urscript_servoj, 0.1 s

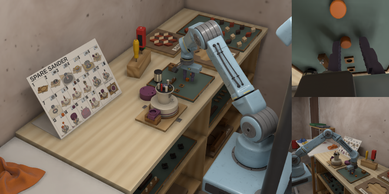R joints 22 49 -22 86 7 57 24, 544 -332 848, 0 0 -100, -100 0 0, 32. Torso joints 476. Base. Camera -183 1172 1948, 44 -67 -60, -84 -54 -1
servoj([0.3758, 0.8584, -0.3771, 1.4996, 0.1171, 1.0004, 0.4135])
rq_move(142)
set_torso([0.476])
set_base([0.000, 0.000, 0.0000])

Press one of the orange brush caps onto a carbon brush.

sync()
